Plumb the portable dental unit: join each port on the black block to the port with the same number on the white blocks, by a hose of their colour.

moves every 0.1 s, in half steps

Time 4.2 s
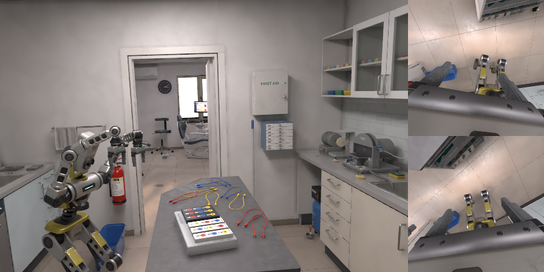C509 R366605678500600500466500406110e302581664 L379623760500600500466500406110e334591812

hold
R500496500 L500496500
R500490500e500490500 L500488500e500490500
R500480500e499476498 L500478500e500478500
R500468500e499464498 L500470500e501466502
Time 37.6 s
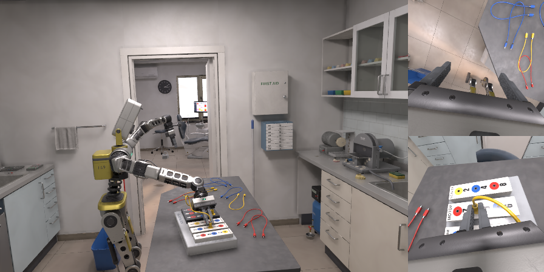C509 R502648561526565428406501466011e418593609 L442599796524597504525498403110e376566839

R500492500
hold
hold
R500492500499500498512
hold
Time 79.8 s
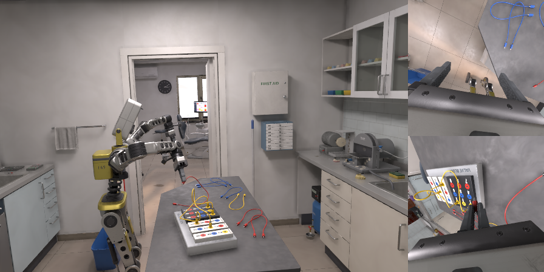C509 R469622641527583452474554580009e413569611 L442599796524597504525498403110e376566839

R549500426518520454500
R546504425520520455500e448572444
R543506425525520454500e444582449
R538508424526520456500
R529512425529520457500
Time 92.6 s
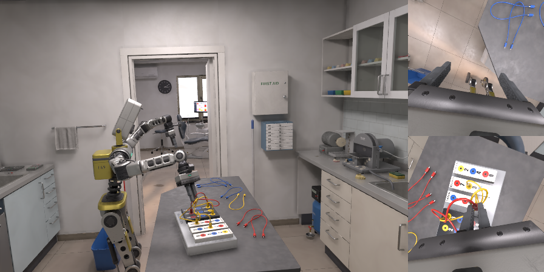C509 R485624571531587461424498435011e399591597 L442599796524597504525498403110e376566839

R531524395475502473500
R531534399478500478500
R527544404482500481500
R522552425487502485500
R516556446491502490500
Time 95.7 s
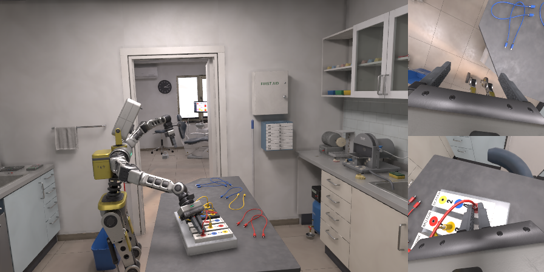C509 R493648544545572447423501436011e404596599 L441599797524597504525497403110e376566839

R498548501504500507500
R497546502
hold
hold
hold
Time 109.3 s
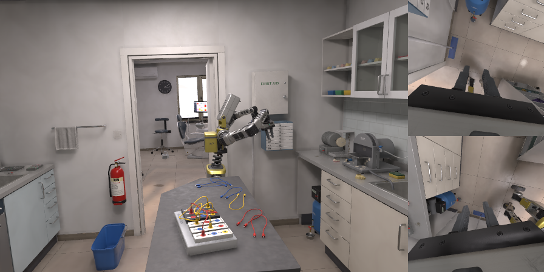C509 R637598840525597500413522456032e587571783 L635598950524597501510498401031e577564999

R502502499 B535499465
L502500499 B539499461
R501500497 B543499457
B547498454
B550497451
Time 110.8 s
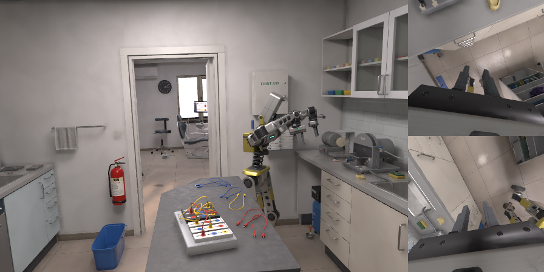C509 R671598757520597485404522519032e597572744 L737598845519597486447498415031e723564927

B573495427
B573495427
B573495428
R497500499 B573495428
B572495429
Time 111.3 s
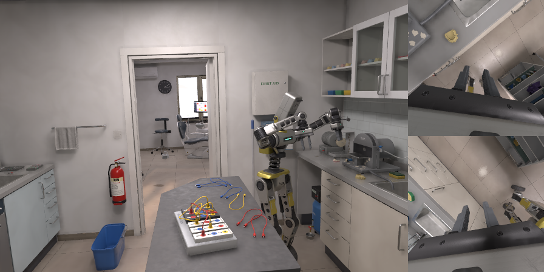C509 R668598718515597480413522545032e593572726 L756598784515597481426498433031e765564867

B571496429
B570496430
B569496432
B567496434
B564496436
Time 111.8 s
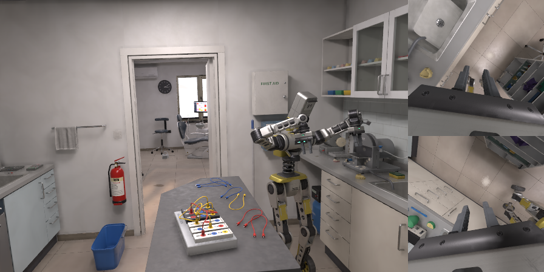C509 R655598684509597477428522566032e585572711 L758599724509597478411498455031e788564801

B562496438
B560497441
B557497444
B554497447
B550498450
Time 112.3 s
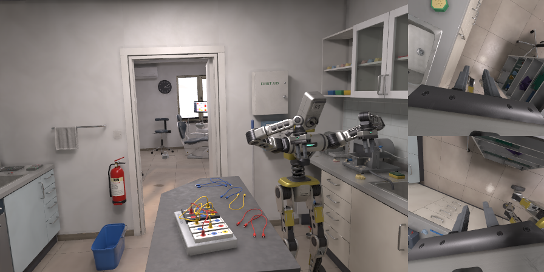C509 R638598658504597476444522580032e575572700 L746598675504597476403498476031e793564743

B546498453
R501500502 B543498457
B539499462
L501500502 B535499466
B531499469
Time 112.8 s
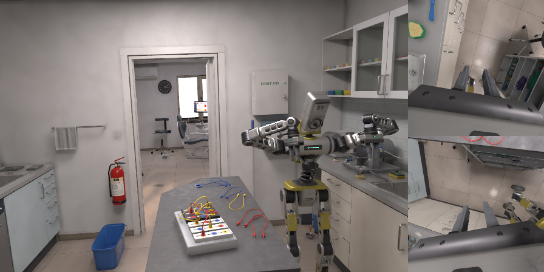C509 R623598643500597476457522588032e567572694 L733599644500597476400498491031e789564701

B527499473
B522500478
B517500483
R503498501 B512500488
B508500492
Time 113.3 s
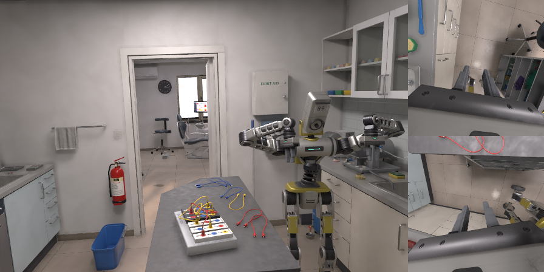C509 R615598637498597476464522590032e563571692 L725598630499597476400498498031e785564681

hold
L501500502
hold
hold
hold
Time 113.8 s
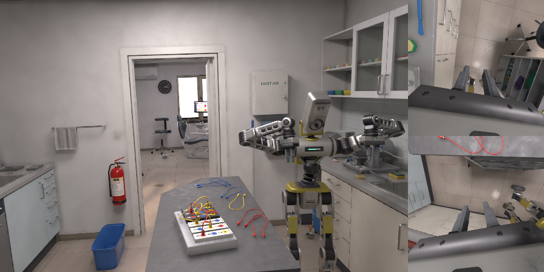C509 R615598637498597476464522591032e563571692 L725598630499597476400498498031e785564680

hold
B500500498
B501500493
B502500486
B502500481
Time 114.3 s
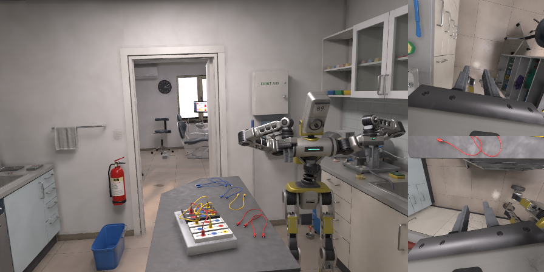C509 R612598639498597476467522592032e562571694 L722598628498597476400498501031e783564677

B503500476
B504500470
R498500501 B505500464
L497500499 B505500460
L497500499 B505500455
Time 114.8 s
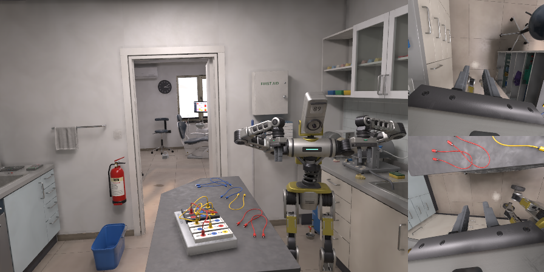C509 R599598646494597476479522595032e557572706 L706598621495597477401498514031e775564663

B506499450
B507499446
B507500442
B507500437
B508499434
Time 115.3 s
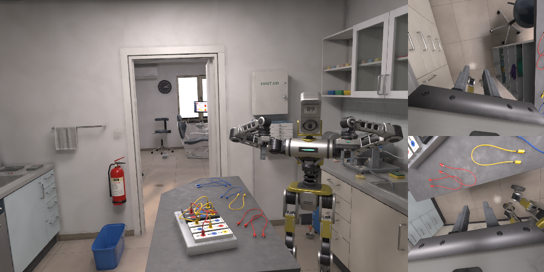C509 R580598662489597478501522597032e552572729 L678599613490597478407498536031e755564640

R498500501 B509499431
L497500499 B509500427
B509500424
B510499423
B510499421
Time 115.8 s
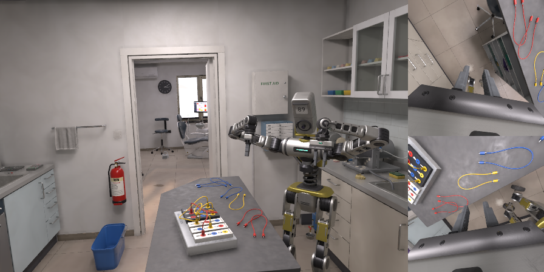C509 R561598688483597482529522593032e553572760 L641598613484597482421498561031e723564617

B510499419
B510499417
R501500502 B510499417
B510500416
B510500416
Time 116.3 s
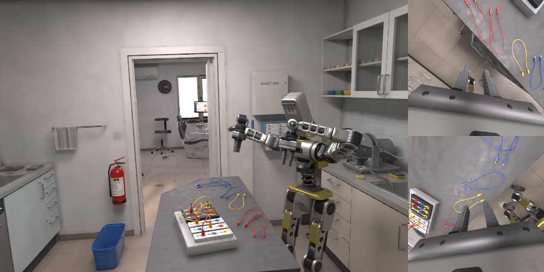C509 R549598723479597488557522579032e565572793 L602599626479597488444498583031e681564603

B510499417
B511499417
B511499418
B510499420
B509499422
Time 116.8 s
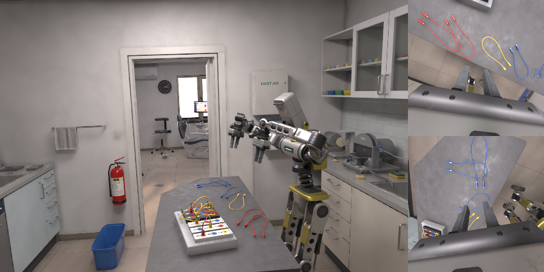C509 R550598758476597496579522558032e587572820 L569599650477597495473498596031e637564604

B509499424
B509500426
B509500429
B508500432
B508499436
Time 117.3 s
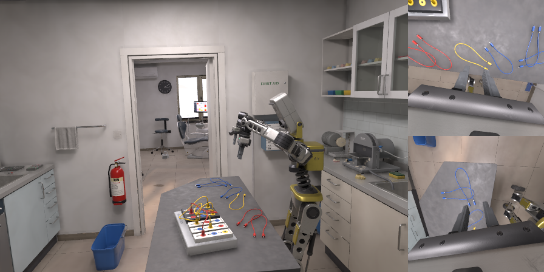C509 R559598788476597502591522534032e612572838 L548599678476597502501498600031e600564616

B508499440
B507500444
B506500448
B506500453
R500500500 L502500499 B505500458
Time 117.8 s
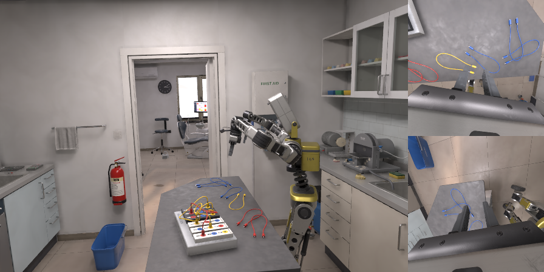C509 R571598807477597507596522514032e634572845 L538598702477597507521498598031e575564631

R497500499 B504500463
B504499468
B504499473
B503500478
B502500484
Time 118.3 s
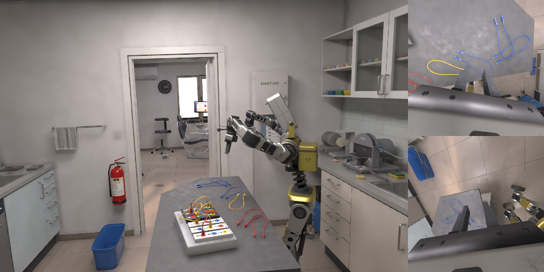C509 R578598817478597510597522504032e646572848 L534599716478597509531498595031e563564642

L499500496 B501500490
R499500498
hold
L500500500
hold
hold
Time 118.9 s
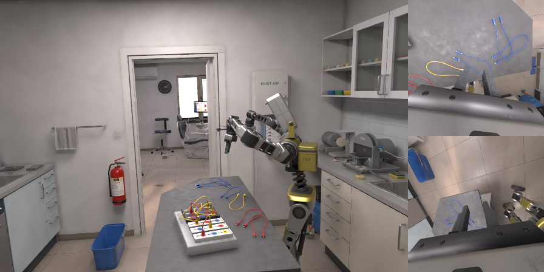C509 R579598817478597510597522503032e648571848 L534599717478597510532498595031e561564643

L486514512499496503500
L471530525498490508500
L456550539496484512500
L444562550497478517500
L436568555496476519500
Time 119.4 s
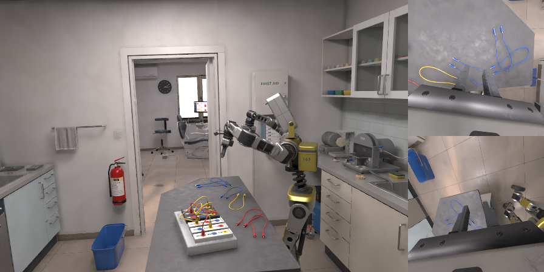C509 R579598817478597510597522503032e648571848 L525609725469595504521503598031e556565652

L433570557497476521500e472504577
L433572557498476523500
L434570556498476523500
L435570558500476524500
L435570558501476526500
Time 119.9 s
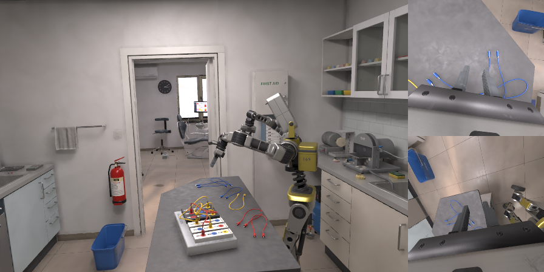C509 R579598817478597510597522503032e648571848 L507628740450586492497507600031e549569675

L434570556502478525500e489540594
L434570556501480523500e497546599
L434570556501480523500
L439570556502484521500
L449566546504488517500
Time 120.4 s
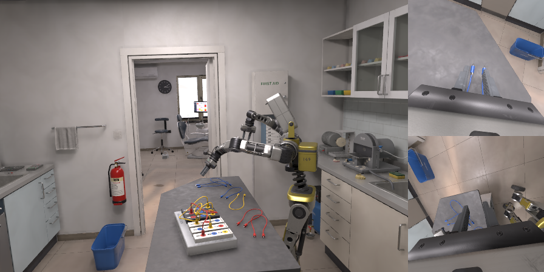C509 R579598817478597510597522503032e648571848 L489648756436575482476503597031e549585702

L462562533503492512500
L476550518503496508500
L490536509501498504500
L497518502
L500506500
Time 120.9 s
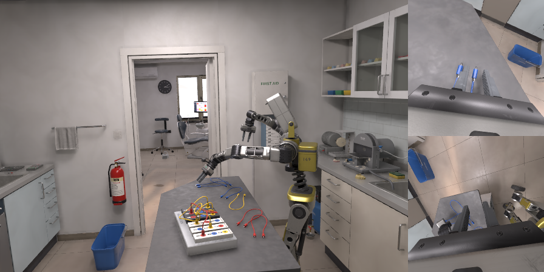C509 R579598817478597510597522503032e648571848 L484659761432571480472500596031e552597711

hold
hold
L499512503
L502522506500502500500
L503526505
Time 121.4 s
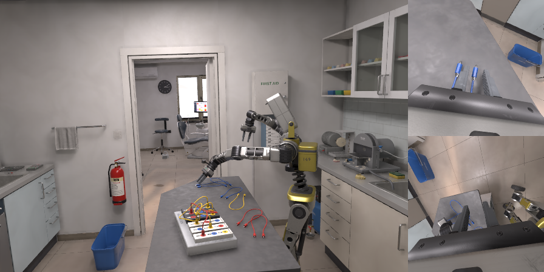C509 R579598817478597510597522503032e648572848 L484662762432571481473500596031e552598712

L501524502500502500500
L500520500
L500512500
L501506502
Le502496503
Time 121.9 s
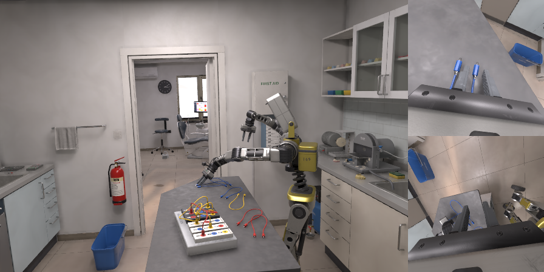C509 R579598817478597510597522503032e648572848 L484666762432570481473500596031e553601713

hold
L500504500500500500469
hold
hold
hold
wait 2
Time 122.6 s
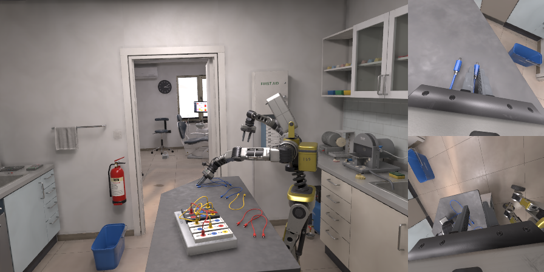C509 R579598817478597510597522503032e648572848 L484666762431570481473500596011e553601713

L502470503502502499500
L508434509503504501500
L518392524507508507500e492422477
L533370538511512512500e499408477
L542362549513516515500e506410477
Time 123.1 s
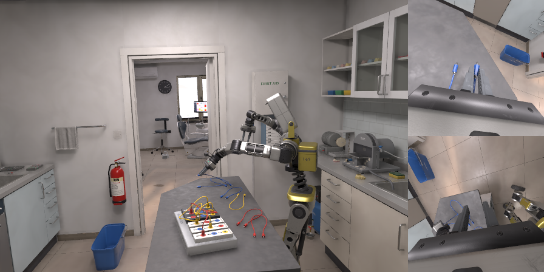C509 R579598817478597510597522503032e648571848 L488645767427567489480494598011e551585708

L547366552514518517500e511420481
L550368556514520517500e515428487
L551368557516520516500e522434493
L552368559517518518500e527440497
L553370561517518518500e528444503
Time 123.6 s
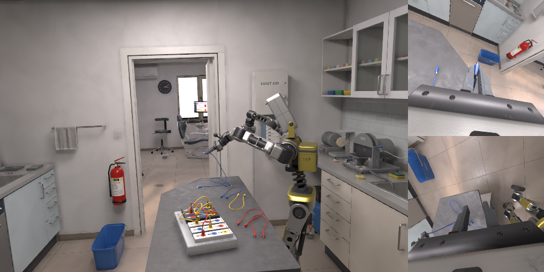C509 R579598817478597510597522503032e648572848 L502608783417554513500478597011e556566705

L553370561517520518500e529448504
L553370561517520518500e532454508
L553370561518520517500e534460511
L554368562518520517500e536462514
L554368562518518517500e539466519
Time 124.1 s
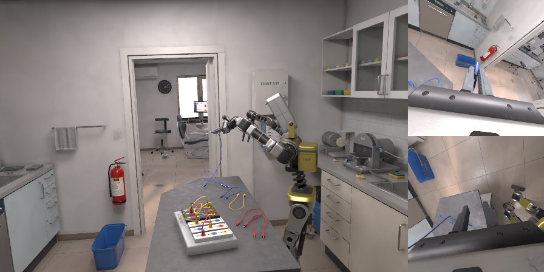C509 R579598817478597510597522503032e648572848 L517571799414537536523464590011e566553707

L550378553516518516500e536470517
L530428502501512512500e515474483
L505480443483506507500e492476445
L484520397467500501500e479480418
L477544376456498496500e477486409
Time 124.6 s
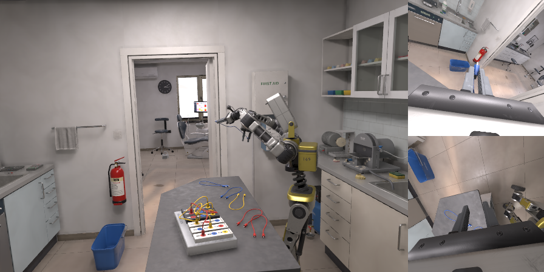C509 R579598817478597510597522503032e648571848 L523556794415532542534473590011e568546699

L476554371451498492500e482494409
L478554370450496490500e486498415
L476554371449496486500e489502423
L476552371447498483500e492506428
L477552373448498480500e494510434
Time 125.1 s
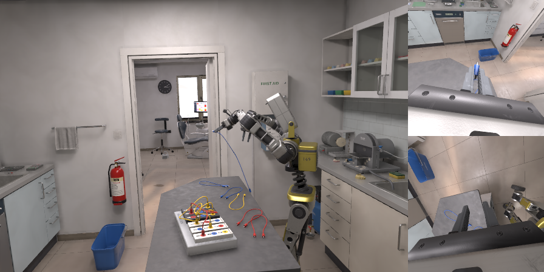C509 R579598817478597510597522503032e648571848 L517570759419555520532513594011e564545676

L478552375448498477500e494514441
L478552375449500474500e496516447
L478550378449502471500e496518452
L478550378452502468500e496520455
L479550376453502466500e495522457
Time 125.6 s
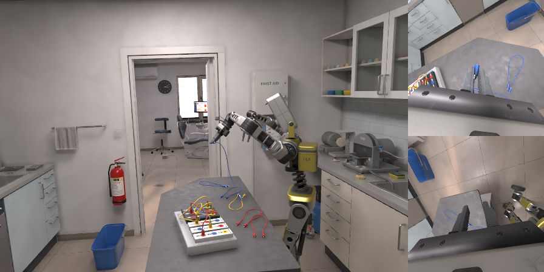C509 R579598817478597510597522503032e648572848 L511584725436576490542546579011e563550660

L481548378456504467500e495524460
L479548379458506466500e496526462
L478548378461508464500e496528462
L479548376465508463500e498528461
L478550375468508464500e499530462
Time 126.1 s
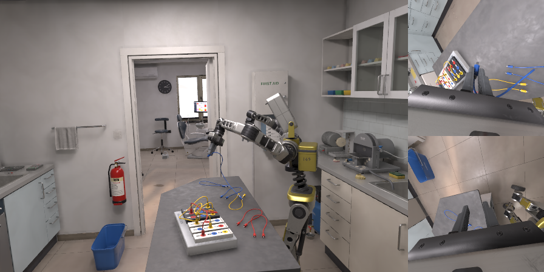C509 R579598817478597510597522503032e648571848 L505597691462584462563554556011e562558649

L478550375468510464500e500532464
L478550375473512463500e501532466
L478550375477512465500e502532467
L479552372479512466500e502534470
L478552370481512465500
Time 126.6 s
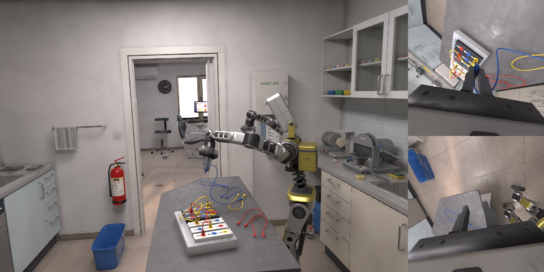C509 R579598817478597510597522503032e648572848 L499612655486582444585539536011e562567640

L476552371484514465500e494546477
L476554371485514467500e492550481
L477558373485514467500e484554491
L476560379488512467500e481554503
L479564394491510472500e479550512
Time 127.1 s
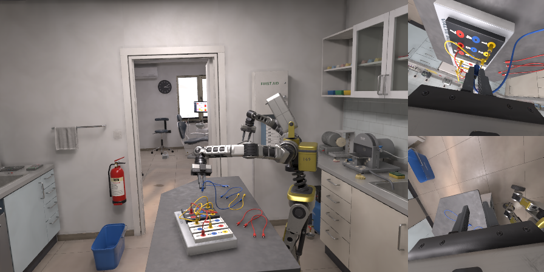C509 R579598817478597510597522503032e648571848 L493627620506575434597511522011e559581636

L482566416493510478500e475546520
L487558448495506486500
L492546477498504494500
L496528493
hold
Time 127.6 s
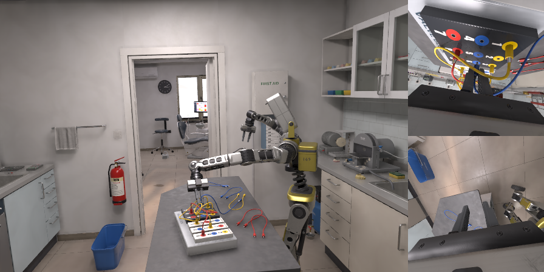C509 R579598817478597510597522503032e648571848 L491641606512571431598500517011e555589640

L499500503500500500500
hold
L499502503
L499508503
L499516503
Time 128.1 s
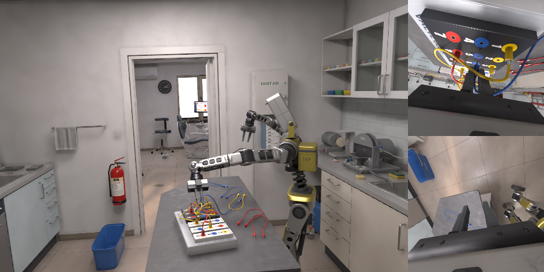C509 R579598817478597510597522503032e648571848 L491642606512571431598500517011e555590640

L498516501
L498514501
L500512500
L500512500503500501500
L500512500
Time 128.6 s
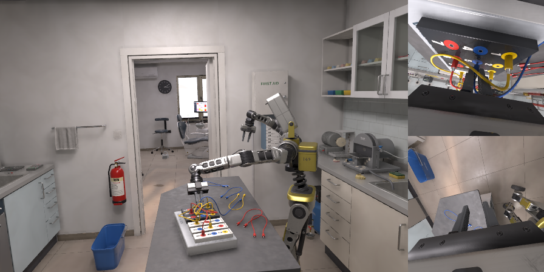C509 R579598817478597510597522503032e648571848 L490646607512572431598500518011e554591641

L500516500503500501500
hold
hold
L501522502504502499500
L499532503507502500500
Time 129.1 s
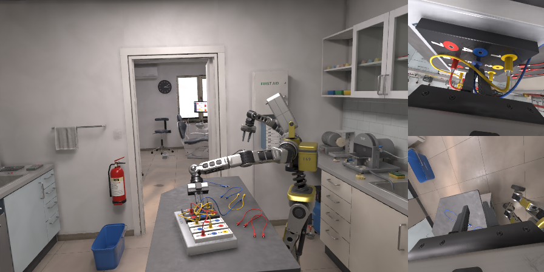C509 R579598818477597510597522503032e648571848 L490647607511572431598501517011e554592641

L499538503
L498544504
L499544506505500497500
L499548506503500498500
L498548504516502499500
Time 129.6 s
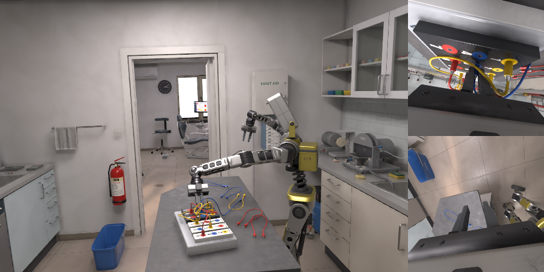C509 R580598818477597510597523503032e648571848 L490648607511569428598503518011e553594643

L492508496502500499500
hold
L493506497
hold
hold
